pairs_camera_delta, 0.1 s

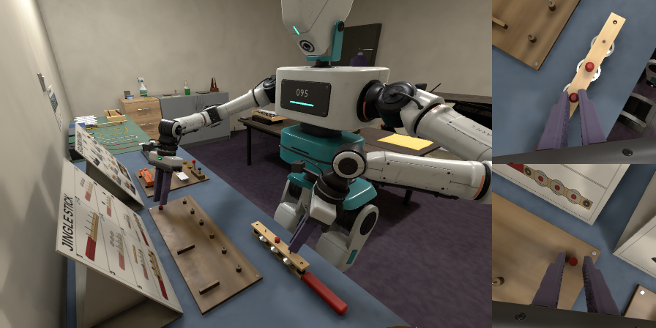R -309 129 853, -18 97 13, -81 -22 54, 27. L 124 204 604, -32 81 48, 31 -39 87, 14. Base. Camera 1283, -1 -92 -40

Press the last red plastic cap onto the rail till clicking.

R: position x=+0 y=+13 z=+6 rotation rx=+0.0 ry=+0.0 rz=+0.0 | L: position x=-4 y=+7 z=+5 rotation rx=-0.1 ry=-0.1 rz=+0.0 grip=-14 | base forward=+0 left=+0 turn_left=+0.0
